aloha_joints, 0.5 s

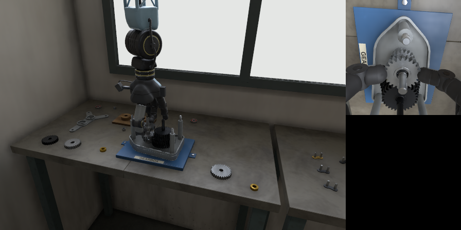R joints -33 68 -1 109 32 1 -34, 522 295 84, 2 1 -100, 82 57 2, 41, tips 0 -34 158, 30 100 175, 0 29 160, -30 100 175. Torso joints 837. Camera 147 -300 463, 57 70 -43, 78 -63 1
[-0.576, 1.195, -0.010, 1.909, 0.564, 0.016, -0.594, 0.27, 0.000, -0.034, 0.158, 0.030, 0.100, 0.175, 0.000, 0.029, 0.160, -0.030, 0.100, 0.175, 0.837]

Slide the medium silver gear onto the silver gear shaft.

[-0.568, 1.237, -0.002, 1.878, 0.558, 0.001, -0.593, 0.17, 0.000, -0.025, 0.155, 0.030, 0.100, 0.175, 0.000, 0.015, 0.155, -0.030, 0.099, 0.175, 0.837]
